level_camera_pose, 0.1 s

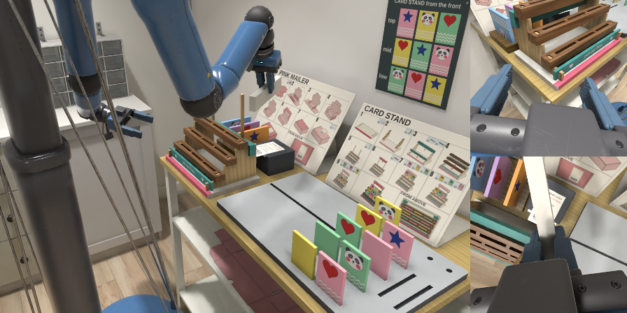R 95 358 1209, 14 94 32, 91 0 -41, 19. L -338 547 1364, 95 25 -17, -23 19 -96, 94. Base. Camera 666, 0 44 90, 100 1 0
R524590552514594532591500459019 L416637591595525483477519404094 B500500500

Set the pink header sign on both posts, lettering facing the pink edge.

R520586556509594533597500474009
